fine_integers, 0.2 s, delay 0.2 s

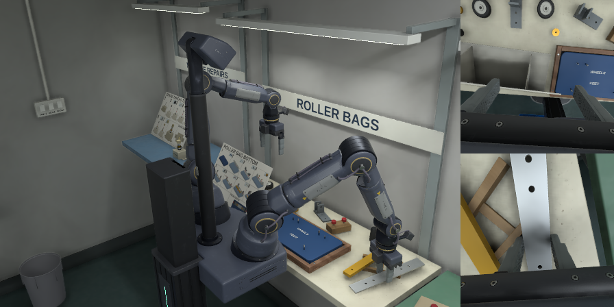R 423 -406 24, 10 4 -99, -24 -97 -7, 39. L 433 205 314, 0 0 -100, 0 -100 0, 110. Base. Camera -690 -1155 1030, 51 77 -38, 82 -57 -6
42269,-40585,2415,-30603,3783,-1524,3888,43265,20464,31426,-31414,0,30,11000,0,0,0

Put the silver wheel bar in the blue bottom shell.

42143,-38802,5690,-30816,2201,-1377,2754,43302,20395,31440,-31416,-1,12,11000,-9,-5,-1
